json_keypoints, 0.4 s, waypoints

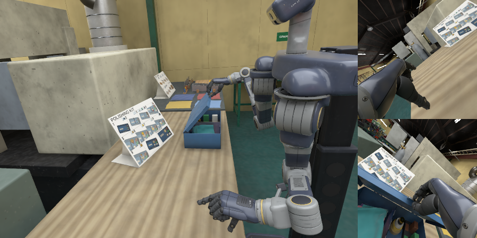R 329 -498 283, 55 -2 -84, 84 -2 55, 7, tips 15 35 124, 21 57 125, 4 57 125, -12 58 121, -28 60 109. L 305 299 112, 59 -16 -79, -76 21 -61, 71, tips 15 12 123, 15 -104 124, 6 -43 74, -10 -40 66, -22 -39 59. Base. Camera 299 776 603, 18 -92 -35, -98 -16 -8
{"right": {"points": [264.0, -495.7, 383.8, 318.1, -497.5, 275.8, 340.8, -498.1, 290.6], "thumb": [14.9, 35.2, 124.1], "index": [20.8, 57.2, 125.2], "middle": [3.9, 57.5, 125.1], "ring": [-12.3, 58.3, 121.5], "little": [-27.7, 59.8, 109.2]}, "left": {"points": [234.3, 317.8, 207.1, 270.2, 308.1, 84.3, 339.6, 289.2, 139.7], "thumb": [15.0, 12.2, 123.0], "index": [15.0, -103.8, 124.3], "middle": [6.3, -43.2, 73.8], "ring": [-10.1, -39.8, 66.3], "little": [-21.7, -38.9, 59.3]}, "base": [0.0, 0.0, 0.000]}

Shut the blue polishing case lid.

{"right": {"points": [241.3, -494.9, 364.0, 304.1, -496.5, 261.0, 322.8, -496.9, 275.2], "thumb": [14.9, 39.0, 124.2], "index": [20.7, 56.4, 124.8], "middle": [3.9, 58.0, 124.8], "ring": [-12.1, 57.6, 122.0], "little": [-27.6, 60.5, 109.2]}, "left": {"points": [234.4, 317.7, 207.1, 270.4, 308.0, 84.4, 339.7, 289.2, 139.6], "thumb": [15.0, 12.5, 123.0], "index": [15.0, -104.9, 124.5], "middle": [6.3, -43.4, 73.3], "ring": [-10.1, -39.9, 66.4], "little": [-21.5, -38.8, 59.2]}}
